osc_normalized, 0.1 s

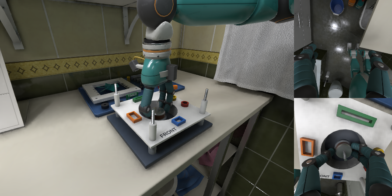R 358 -305 779, 2 -8 -100, 14 -99 8, 38, tips 0 -28 145, 12 28 146, -12 27 147. L 382 269 968, 0 0 -100, 0 -100 0, 126, tips 0 75 145, 12 -74 147, -12 -74 147. Base. Head -46 26. Camera 163 -66 969, 63 -64 -44, -72 -70 0

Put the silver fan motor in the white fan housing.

[-0.001, 0.001, 0.002, 0.000, 0.000, 0.000, 0.32, 0.000, 0.000, 0.000, 0.000, 0.000, 0.000, 0.000, 0.000, 0.000, 0.000, 0.000, 0.000, 0.000, 0.000, 0.000, -1.00, 0.000, 0.000, 0.000, 0.000, 0.000, 0.000, 0.000, 0.000, 0.000, 0.000, 0.000, 0.000, 0.000, 0.000]
